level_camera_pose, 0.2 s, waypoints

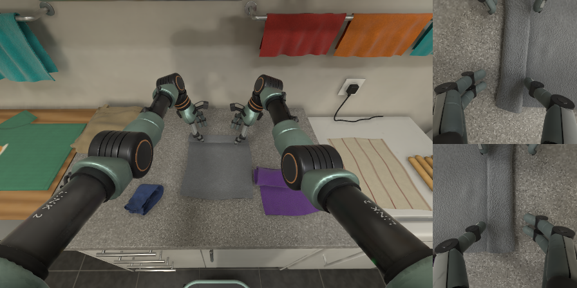R 81 587 540, -37 93 -1, -1 1 100, 64, tips 0 -41 145, 12 40 146, -12 39 147. L -60 585 550, 38 92 0, 0 0 -100, 64, tips 0 41 146, 12 -40 146, -12 -40 147. Base. Head 0 50. Camera 777, 0 77 64, 100 0 0
R520647385463593499499501600064t500500500i500500500m500500500 L485646388538592500500500400064t500500500i500500500m500500500 B500500500 E500500

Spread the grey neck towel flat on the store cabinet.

R520647384463593499499501600064 L485647386538592500500500400064i500500501m500500501 E500499
